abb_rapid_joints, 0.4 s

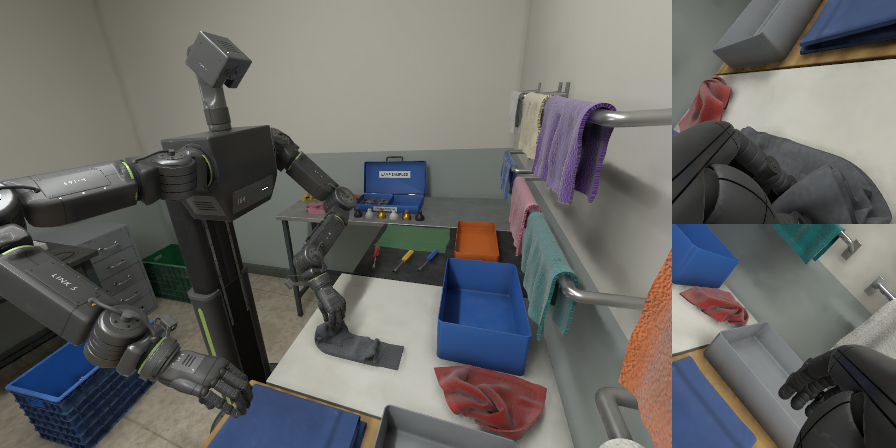R joints 73 109 -112 114 -25 6 98, 358 -463 1002, 25 7 -97, 93 25 26, 60, tips 12 3 104, 17 76 105, 3 76 105, -11 77 102, -24 77 91. L joints 45 14 -99 98 6 -65 75, 370 -89 850, 1 -1 -100, -87 49 -1, 5, tips 13 -27 105, 20 -45 106, 3 -45 106, -11 -38 102, -23 -40 92. Torso joints 857. Base. Camera 701 -718 1447, -38 84 -38, 92 38 -9
T_ROB_R: MoveAbsJ [73.3,109.2,-112.2,113.5,-24.7,6.3,98.5], vmax, fine, tool0;
T_ROB_R: g_MoveTo 60.0;
T_ROB_R: Set_thumb [12.5,3.1,104.4];
T_ROB_R: Set_index [17.4,75.6,105.1];
T_ROB_R: Set_middle [3.3,75.9,105.1];
T_ROB_R: Set_ring [-10.6,76.5,102.3];
T_ROB_R: Set_little [-23.6,77.2,91.0];
T_ROB_L: MoveAbsJ [44.9,14.0,-99.1,98.5,6.0,-65.4,75.1], vmax, fine, tool0;
T_ROB_L: g_MoveTo 5.5;
T_ROB_L: Set_thumb [13.4,-26.7,105.4];
T_ROB_L: Set_index [19.6,-45.0,106.4];
T_ROB_L: Set_middle [3.0,-44.6,106.2];
T_ROB_L: Set_ring [-11.0,-38.4,102.4];
T_ROB_L: Set_little [-22.7,-40.1,91.9];
Set_torso [857.5];
Set_base [0.0,0.0,0.0];

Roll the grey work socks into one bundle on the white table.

T_ROB_R: MoveAbsJ [72.9,109.3,-111.8,113.6,-24.8,6.3,98.7], vmax, fine, tool0;
T_ROB_R: g_MoveTo 59.9;
T_ROB_R: Set_thumb [12.4,2.9,104.4];
T_ROB_R: Set_index [17.3,75.1,105.0];
T_ROB_R: Set_middle [3.3,75.8,105.1];
T_ROB_R: Set_ring [-10.6,76.4,102.3];
T_ROB_R: Set_little [-23.5,77.2,91.2];
T_ROB_L: MoveAbsJ [47.6,8.1,-94.8,90.8,23.0,-71.6,72.5], vmax, fine, tool0;
T_ROB_L: g_MoveTo 0.0;
T_ROB_L: Set_thumb [14.6,-51.5,96.5];
T_ROB_L: Set_index [17.1,-32.2,101.4];
T_ROB_L: Set_middle [4.0,-36.5,102.2];
T_ROB_L: Set_ring [-10.2,-35.9,101.2];
T_ROB_L: Set_little [-23.1,-40.4,91.9];
Set_torso [856.5];
Set_base [-0.1,-0.2,0.0];
